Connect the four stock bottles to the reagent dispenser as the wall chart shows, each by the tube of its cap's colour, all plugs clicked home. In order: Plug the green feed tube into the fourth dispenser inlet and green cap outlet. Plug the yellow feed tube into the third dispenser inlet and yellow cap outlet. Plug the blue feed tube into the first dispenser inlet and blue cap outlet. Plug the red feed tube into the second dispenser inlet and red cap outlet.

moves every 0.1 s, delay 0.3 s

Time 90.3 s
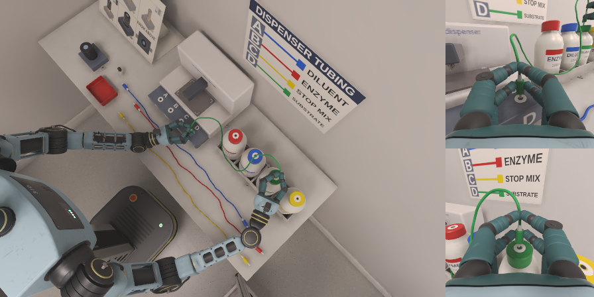C575 R553734283542491590590498457000t519495631i519507632m481512630r481487630e459743204 L471773338597487522522505403000t519501630i519492632m481488631r481513631e350745318

hold
hold
R499505501 L499505500
R499507501 L499508500
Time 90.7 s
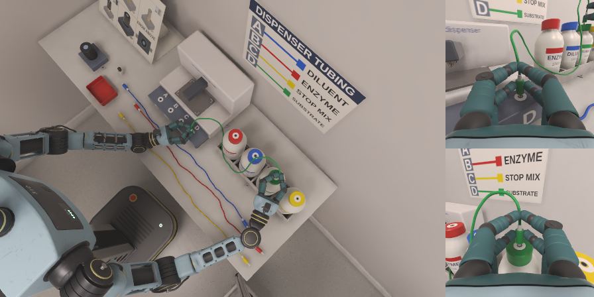C575 R553735283543491590590498457000t519495631i519507632m481512631r481487630e458743205 L471774338597487522523505403000t519501630i519492632m481488631r481513631e351744317

R499510500 L499510500
R499510500 L499510500
R499512501 L499511500
R500513502 L500512500
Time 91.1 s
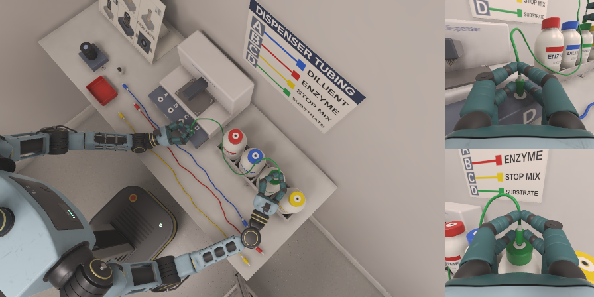C575 R553736283543491590590498457000t519495631i519507632m481512631r481487630e458743205 L471775338597486522523505403000t519501630i519492632m481488631r481513631e352744317

hold
hold
R500508501
hold
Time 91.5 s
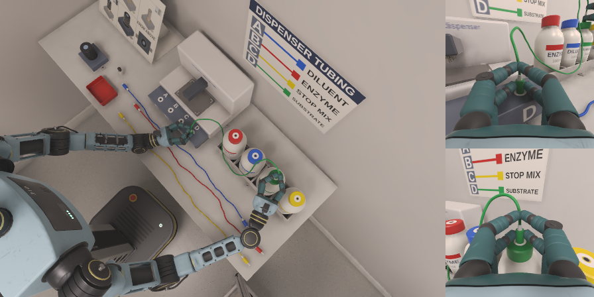C575 R552737283543490590590497457000t519495631i519507632m481512631r481487630e458743206 L471776338597486522523505403000t519501630i519492632m481488631r481513631e354744317

hold
hold
hold
R499505501499500501500 L500504500
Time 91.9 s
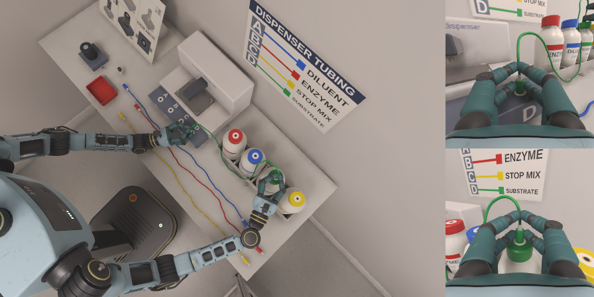C575 R552737283543490590590497457000t519495631i519507632m481513631r481488630e458743207 L471776338597486522523505403000t519501630i519492632m481488631r481513631e354744317

R499502500500500501500t500519488i500469479m500470482r500528484 L499502500500500500500t499483488i500530479m500530481r500470482
R499500500t500503496i500489492m500487493r500511495 L499501500t499500497i500511493m500513494r500487494
Rt500488500i500509499m500504500r500496501 L499500500t499516501i500492499m500496500r500503500
Rt500486500i500514499m500507500r500492501 Lt500518501i500488500m500492500r500507500
R498500500t500485501i500516500m500508500r500492501 L499499500t500516501m500492500r500508500
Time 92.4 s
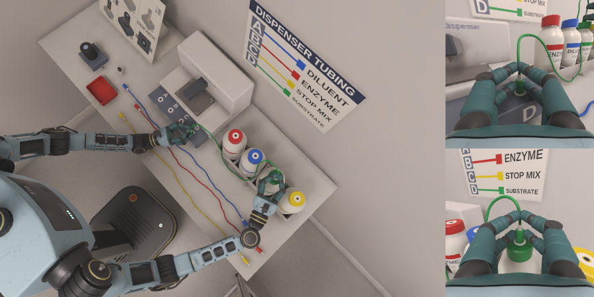C575 R552737283543490590590497457000t519495631i519507632m481513631r481488630e458743206 L471776338597486522523505403000t519501630i519492631m481488631r481513631e353744317

R498498499t500493501i500509501r500493501 Lt500507500m500492500
R497497497500500499500m500502500r500498500 L496498500t500502500r500502500
R493497488t500501500 L486498498i500498500
R489497477i500499500r500501500e491502480 L474498495
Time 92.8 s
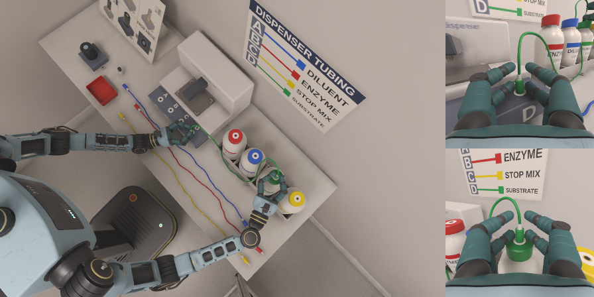C575 R553738283543490590590498457020t519481631i519517631m481518631r481482631e457744206 L471776338597486522523505403018t519518631i519484631m481482631r481518631e353745317

R484496461498499500500e487502467 L457495491500501501500m500501500
R481495447495497499500e486498457 L445490489502502505500m500502500
R482494438488492498500e494489447 L436485491504504513500m500503500
R484495436481486498500 L435480494507506521500
